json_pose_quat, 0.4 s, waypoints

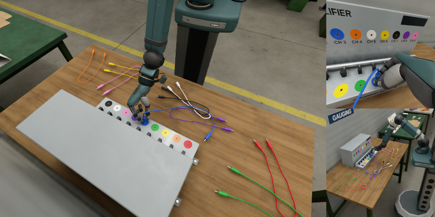R 660 -55 893, 36 41 -84, 70 -72 -5, 2, tips 15 34 125, 16 58 126, 7 44 65. Camera 929 135 1447, -51 -20 -83, -35 94 -1
{"arm": {"position": [0.660, -0.055, 0.893], "rotation": [0.127, -0.891, -0.354, -0.254], "gripper": 0.002, "thumb": [0.015, 0.034, 0.125], "index": [0.016, 0.058, 0.126], "middle": [0.007, 0.044, 0.065]}}

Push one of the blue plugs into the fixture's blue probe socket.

{"arm": {"position": [0.660, -0.055, 0.892], "rotation": [0.127, -0.891, -0.354, -0.253], "gripper": 0.000, "thumb": [0.015, 0.042, 0.122], "index": [0.017, 0.051, 0.124], "middle": [0.007, 0.045, 0.063]}}
